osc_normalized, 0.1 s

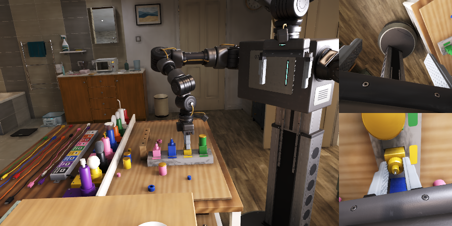R 427 -201 88, 0 0 -100, 44 90 0, 26. L 380 220 433, 0 0 -100, 23 -97 0, 110. Base. Camera 1038 647 580, -50 -81 -30, -84 54 -5

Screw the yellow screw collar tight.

[0.000, 0.000, 0.000, 0.011, 0.007, -0.331, 0.71, 0.000, 0.000, 0.000, 0.000, 0.000, 0.000, -1.00, 0.000, 0.000, 0.000]
